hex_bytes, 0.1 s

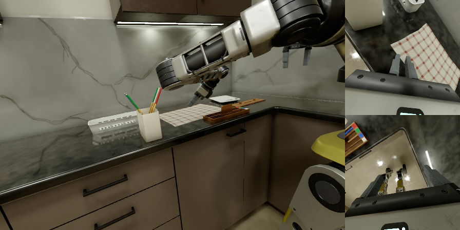R 613 42 828, 0 100 0, 98 0 21, 110. L 74 171 785, -61 70 37, 34 -20 92, 15. Camera 1139, -3 27 96, 99 11 0

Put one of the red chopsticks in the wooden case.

80080080080080080000088074D80D7D29208E1DDB
